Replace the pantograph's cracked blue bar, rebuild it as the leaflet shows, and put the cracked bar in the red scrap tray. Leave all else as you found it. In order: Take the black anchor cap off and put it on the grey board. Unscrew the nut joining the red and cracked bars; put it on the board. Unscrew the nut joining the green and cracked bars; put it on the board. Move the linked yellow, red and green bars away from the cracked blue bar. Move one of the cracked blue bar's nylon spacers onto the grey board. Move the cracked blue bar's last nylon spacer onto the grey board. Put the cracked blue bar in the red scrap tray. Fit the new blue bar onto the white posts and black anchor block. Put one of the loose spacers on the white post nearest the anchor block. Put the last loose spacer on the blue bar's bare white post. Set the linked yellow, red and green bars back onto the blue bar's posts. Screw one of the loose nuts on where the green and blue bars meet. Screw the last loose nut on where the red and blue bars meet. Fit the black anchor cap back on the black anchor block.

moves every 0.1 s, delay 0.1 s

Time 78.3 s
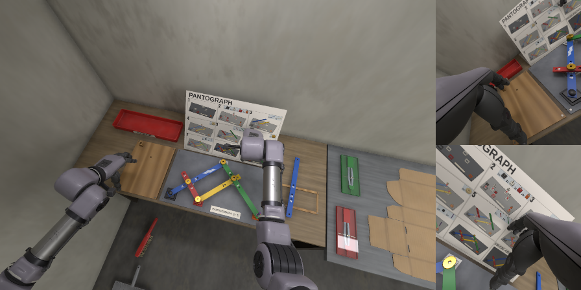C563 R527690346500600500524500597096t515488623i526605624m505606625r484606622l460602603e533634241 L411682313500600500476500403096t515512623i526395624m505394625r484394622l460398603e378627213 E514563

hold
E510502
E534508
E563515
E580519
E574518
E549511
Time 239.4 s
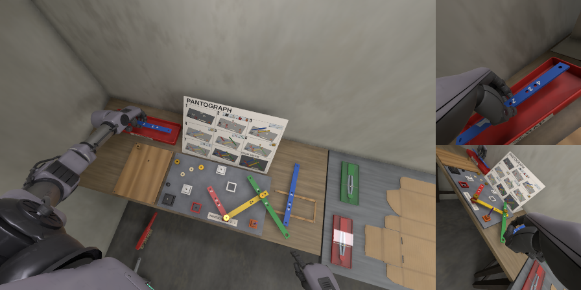C568 R562696215500600500482500598000t533578595i526610621m505540564r489537559l473536554e531633122 L401726368509600499465502406016t515469624i522437626m505439626r488440622l470444609e388635277 E535568

L500526500
L500523501
L501516501t503472489i499518494m500509496r500505498
Lt501490497i500506498m500503498r500502499
Lt500501500i500499500m500499500r500499500
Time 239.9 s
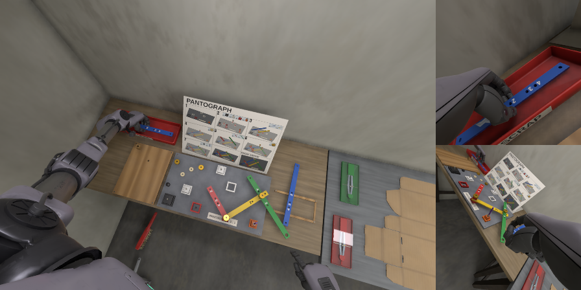C568 R562696215500600500482500598000t533578595i526610621m505540564r489537559l473536554e531633122 L401735368510599499465503406016t515469624i522437626m505439625r488440621l470444609e397636285 E535568

L499501499l500499500
Li500499500r500499500l500498500
Lt500500499i500499500m500498501r500498500
Lt500501500i500497500m500496501r500497500l499496500
Lt500505500i501495500m500492501r499493500l498493500
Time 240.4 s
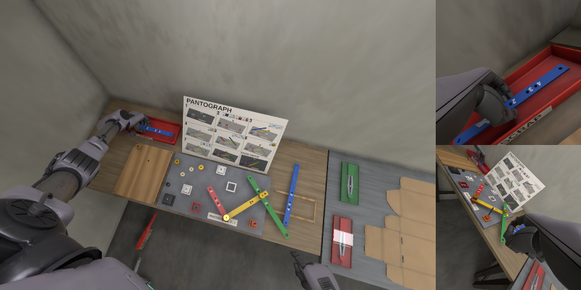C568 R562696215500600500482500598000t533578595i526610621m505540564r489537559l473536554e531633122 L401735368510599499465503406021t515472624i522435626m505438625r488438621l470442609e398636285 E535568

Li500496499m500491500l498490500
Lt500503500i500499499m500492500l498492500
Lm500494500
hold
Lt500499500m500502500
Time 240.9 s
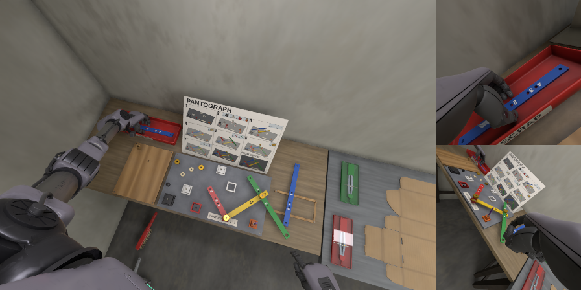C568 R562696215500600500482500598000t533578595i526610621m505540564r489537559l473536554e531633122 L401735368510599499465503406031t515476624i522432625m505428625r487432621l467431609e398636285 E535568

Lt500492499i500502500m500502500
Lt501483496i499507498m500504499
L500499499t502475492i499512497m500506498
L500492500t500507502i500497501m500502501
L499485500t499515504
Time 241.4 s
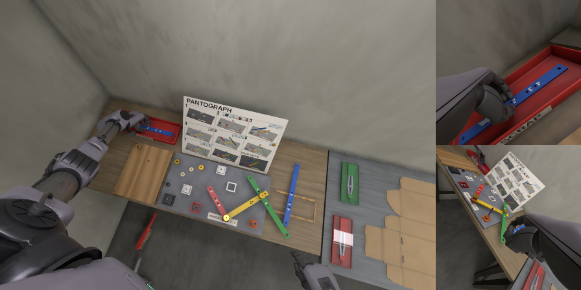C568 R562696215500600500482500598000t533578595i526610621m505540564r489537559l473536554e531633122 L401735368510599499465503406011t516461621i522437624m505433624r487431621l467431609e398636285 E535568

L500486500t499518504i501493502
Lt499506501i500498500
hold
Lt500498500
L499494500
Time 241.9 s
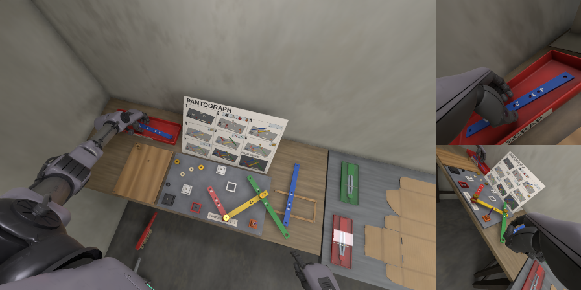C568 R562696215500600500482500598000t533578595i526610621m505540564r489537559l473536554e531633122 L401731368510599499465503406029t515476625i522432625m505432626r487431621l467431609e393636281 E535568

L499485500
L499474499
L500467498
L505471490500500501500
L511480480
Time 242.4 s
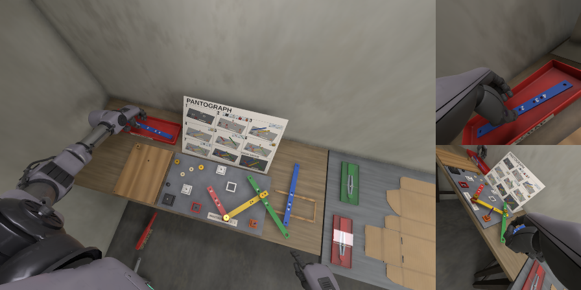C568 R562696215500600500482500598000t533578595i526610621m505540564r489537559l473536554e531633122 L401720367510600499465503407028t515475625i522432625m505432626r487431621l467431609e384633275 E535568

L519492465500500502500
L525498452500500503500
L530501443500500503500
L530502442500500503500
L530502442500500503500
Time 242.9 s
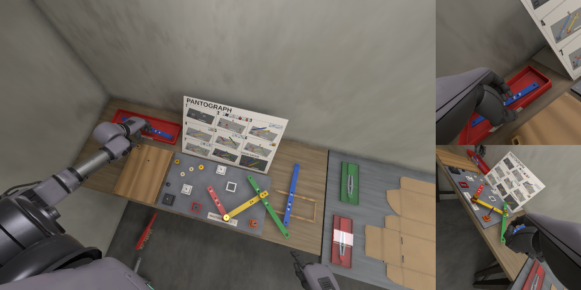C568 R562696215500600500482500598000t533578595i526610621m505540564r489537559l473536554e531633122 L412716346505600499464501407028t515475625i522432625m505432626r487431621l467431609e374632258 E535568

L529502444500500503500
L525501452500500502500
L518500466500500501500
L510500482500500501500
L504501493
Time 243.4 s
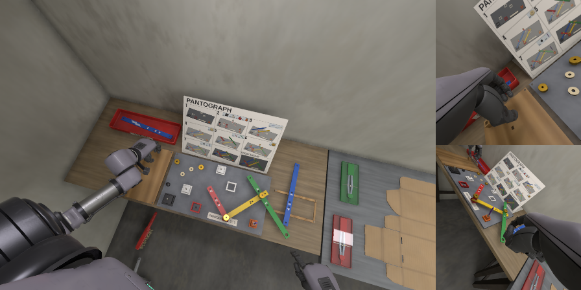C568 R562696215500600500482500598000t533578595i526610621m505540564r489537559l473536554e531633122 L424716322500600500465500406028t515475625i522432625m505432626r487431621l467431609e379637234 E535568

hold
hold
B500499498
B502494489
L500500500 B504485474
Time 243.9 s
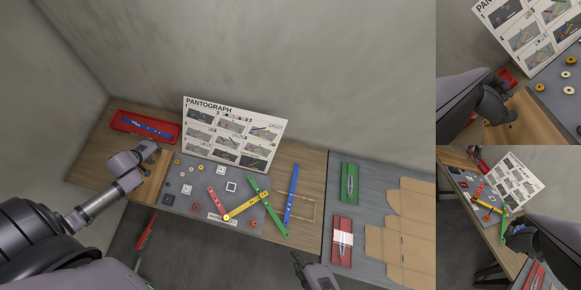C568 R562696215500600500482500598000t533578595i526610621m505540564r489537559l473536554e531633122 L425716322500600500464500407028t515475625i522432625m505432626r487431621l467431609e379637233 E535568

B506475458
B508467443
B510461432
B510458427
B510457426
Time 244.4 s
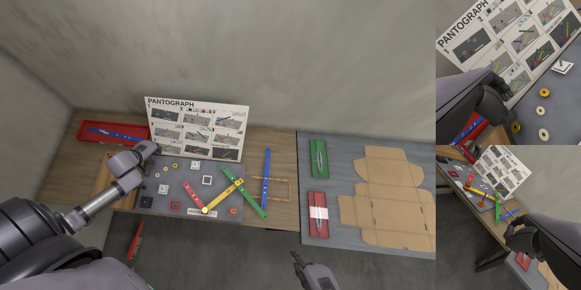C567 R573690215500600500486500599000t533578595i526610621m505540564r489537559l473536554e538628123 L440711328500600500460500408028t515475625i522432625m505432626r487431621l467431609e390632241 E535568

B509459428
B508463436
B507469447
B506479463
B503488479
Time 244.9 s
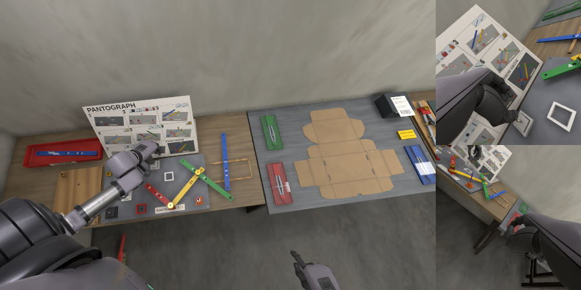C568 R568692216500600500483500599000t533578595i526610621m505540564r489537559l473536554e536630124 L432713324500600500463500407028t515475625i522432625m505432626r487431621l467431609e383634236 E535568

hold
hold
hold
hold
hold
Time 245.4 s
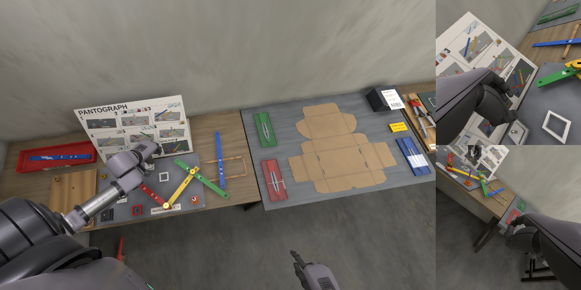C568 R567690214500600500483500598000t533578595i526610621m505540564r489537559l473536554e535628121 L430711322500600500464500407028t515475625i522432625m505432626r487431621l467431609e383632234 E535568

hold
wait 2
Lt500504500i500495501m500504497r500501500
Lt500515502i502483503m500516486r501512493l501505499
Lt500528500i503471501m500522470r502525476l505523488
Lt500531498i503471498m500518460r501527455l506532469
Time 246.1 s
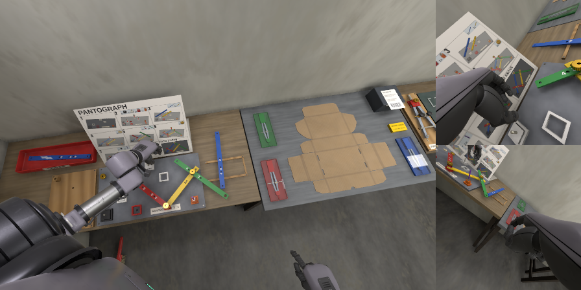C568 R567690214500600500483500598000t533578595i526610621m505540564r489537559l473536554e535628121 L430711322500600500464500407033t515480626i523425627m505439621r488435620l468432609e383632234 E535568

Lt500523497m500508466r501515458l504522459
Li501492498m500503484l501508468
Lm500501494r500499489l500500484
Lm500500496l500501494
Lr500499497l500500495
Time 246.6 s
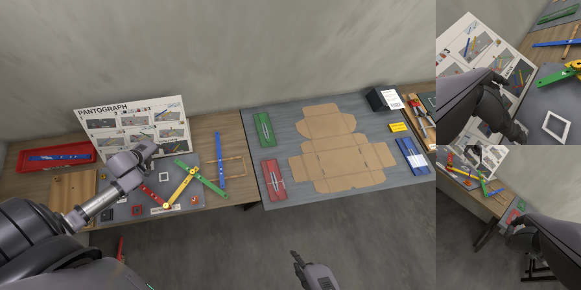C568 R567690214500600500483500598000t533578595i526610621m505540564r489537559l473536554e535628121 L430711322500600500464500407070t515512623i526395625m505457578r489461570l473463564e383632234 E535568

hold
Lr500500499l500499498
hold
hold
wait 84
L511500502499504500500t500494501i500501500
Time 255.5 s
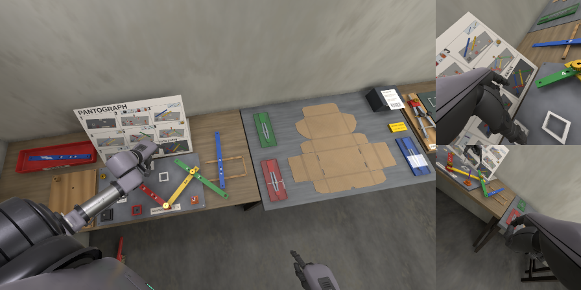C568 R567690214500600500483500598000t533578595i526610621m505540564r489537559l473536554e535628121 L430711322500600500464500407071t515512623i526395625m505457574r489460566l473462559e383632234 E535568

L524500504498509499500t500490502i499504501
L541500507497515499500t500487502i499507501
L551500508497520498500t500488498i499507499
L558500509496522498500t501489493i500505499
L559500509496523498500t501490489i500504498
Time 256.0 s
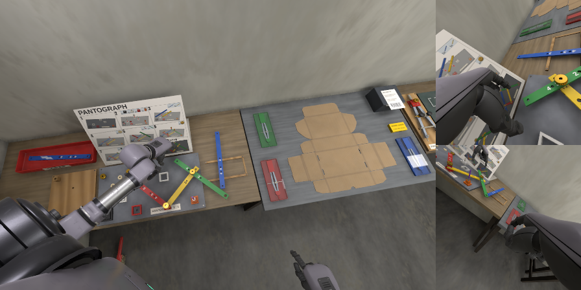C568 R567690214500600500483500598000t533578595i526610621m505540564r489537559l473536554e535628121 L447712324501600496443497418049t515496624i525407627m505457574r489460566l473462559e393638238 E535568

L559500510496523497500t500491487i499505497
L558500510496523496500t500491490i500507492
L559499510496522496500t500491495i500509489
L557500509497522496500t500496498i500509487
L558501509497522496500t500496499i500509491
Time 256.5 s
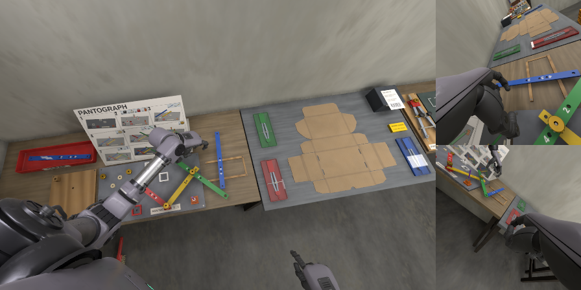C568 R567690214500600500483500598000t533578595i526610621m505540564r489537559l473536554e534628121 L477712329503599488416496446029t516481609i524419616m505457574r489460566l473462559e417648250 E535568

L555504510497521496500i500499501
L543513508497516497500t500490498i499506500m500500499r500500499l500500499
L531522505498512497500t500500501i500503498m500500501r500499500l500500501
L518527502499507498500t500502501i500502497r500499500l500500501
L508525501500503499500i500500499m500500501r500500501
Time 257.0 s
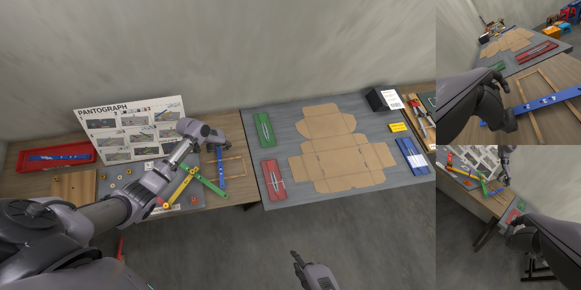C568 R567690214500600500483500598000t533578595i526610621m505540564r489537559l473536554e534628121 L500718332505598482403500474019t516476608i523427610m505457574r489460566l473462559e441646266 E535568

L501516500t500499499i500505498m500500499r500501500l500500499
Lt501490497i499513495m500500497r500500497l500500497
L500501501t500499500i500501500m500500499r500500499l500500499
Lt499504501m500500501r500500501l500500501
hold
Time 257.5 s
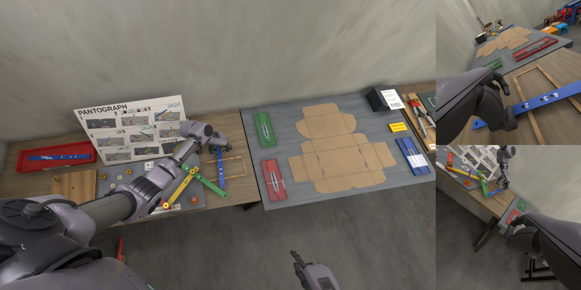C568 R567690214500600500483500598000t533578595i526610621m505540564r489537559l473536554e535628121 L501724332505598482403500475014t516474607i523433608m505457573r489460565l473462558e445645270 E535568

hold
Lt500501500
hold
hold
L500507498
L500514497
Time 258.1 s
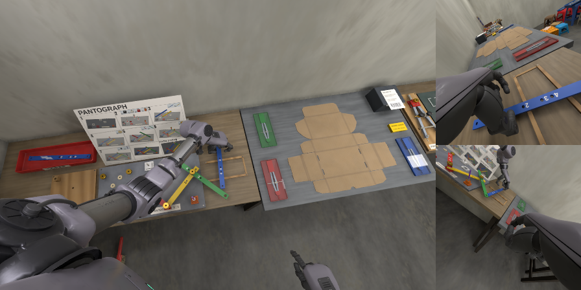C568 R567690214500600500483500598000t533578595i526610621m505540564r489537559l473536554e535628121 L501724332505598482403500475021t515479608i523429609m505457574r489460566l473462560e445645270 E535568

L500519497500501500500
L500520499
L500517499
L500513500
L499507500
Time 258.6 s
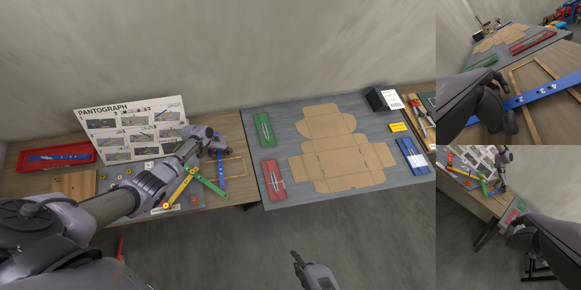C568 R567690214500600500483500598000t533578595i526610621m505540564r489537559l473536554e535628121 L501733331504598482403500476021t515479608i523429609m505457574r489460566l473462560e448643274 E535568

hold
L499500500
Lt500498500i500501500
Lt500495500i499505500
hold
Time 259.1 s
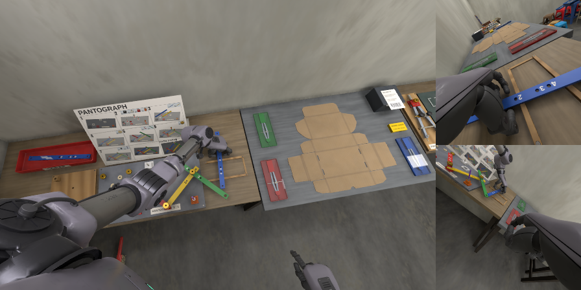C568 R567690214500600500483500598000t533578595i526610621m505540564r489537559l473536554e535628121 L501734331504598482403500476018t515477608i523430609m505457574r489460566l473462560e449643275 E535568

Li499505500
Li499505500
Lt500499500i499505500
Lt500498500i499505500
Lt500497500i499505500
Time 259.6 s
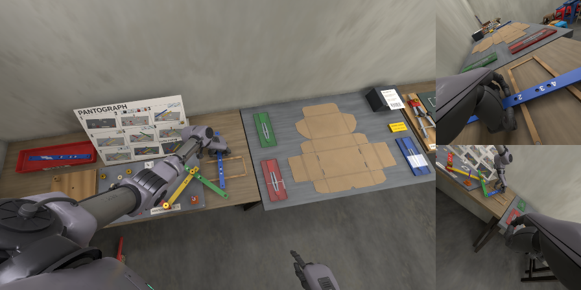C568 R567690214500600500483500598000t533578595i526610621m505540564r489537559l473536554e535628121 L501734331504598482403500476011t515473608i522438610m505457574r489460566l473462560e449643275 E535568

Lt500501500i500501500
Lt501493497i499506496m500500498r500500498l500500499
Lt502485493i499513491m500500497r500500497l500500497
Lt503479491i499517489m500500497r500500497
Lt503481492m500500497r500500497l500500497
Lt503481493i498519489m500500497r500500497l500500498
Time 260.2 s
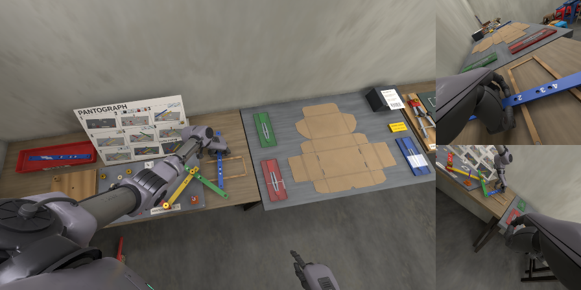C568 R567690214500600500483500598000t533578595i526610621m505540564r489537559l473536554e535628121 L501734331504598482403500476007t515470607i522440609m505457572r489460564l473462557e449643275 E535568

Li499520487m500500497r500500497l500500498
Lm500500497r500500497l500500498
hold
Lt505482493m500500497r500499497l500499498
hold
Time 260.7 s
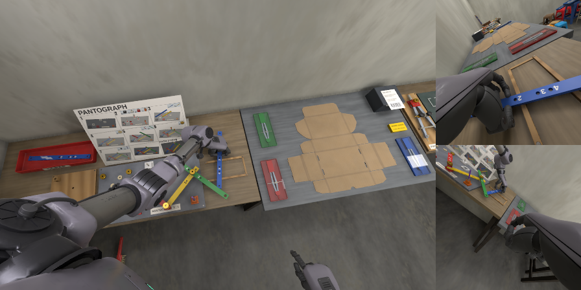C568 R567690214500600500483500598000t533578595i526610621m505540564r489537559l473536554e535628121 L501734331505598482403500476006t514469607i522440610m505456566r489460558l473462554e449643275 E535568

L500500500m500500497l500499498
L502497502m500499498r500499499
L504493505
L506487507m500499499r500499499l500499499
L505481507
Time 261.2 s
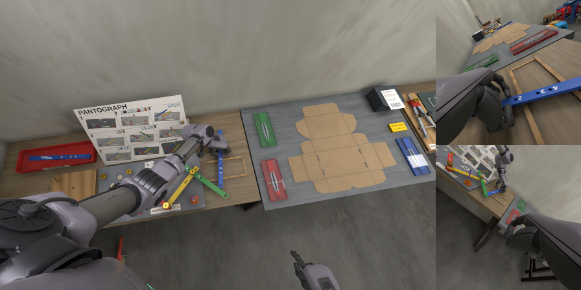C568 R567690214500600500483500598000t533578595i526610621m505540564r489537559l473536554e535628121 L502732333504598482403500476005t515468607i522439611m505456563r488458556l473461552e449642275 E535568

L503467503t503485494i498521483r500499499l500499499
L501454498
L502452486
L504459473
L508469456
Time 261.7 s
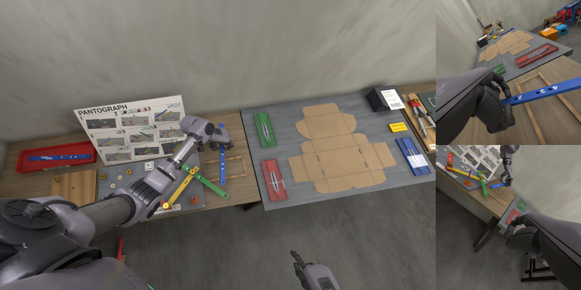C568 R567690214500600500483500598000t533578595i526610621m505540564r489537559l473536554e535628121 L504711329505598483403500476005t515467606i522439611m505455563r488457555l472460550e443647263 E535568

L509478448
L508486453t504486495
L506491466
L503495484
hold
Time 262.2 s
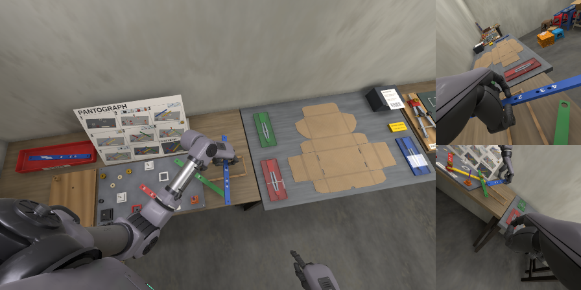C568 R567690214500600500483500598000t533578595i526610621m505540564r489537559l473536554e535628121 L507704310505598483403500475005t515467606i522439611m505455563r488457555l472460550e444649245 E535568

L500500500
hold
B499501501
Lt503486496i499522482 B494504511
B484510529
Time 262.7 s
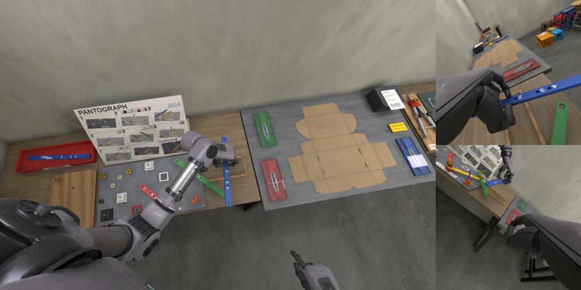C568 R567690214500600500482500598000t533578595i526610621m505540564r489537559l473536554e535628121 L507704310505598482403500475005t516467606i522439611m505455563r488457555l472460550e444649244 E535568

B474515546
B470518553
B473516548
B481512534
B492505514
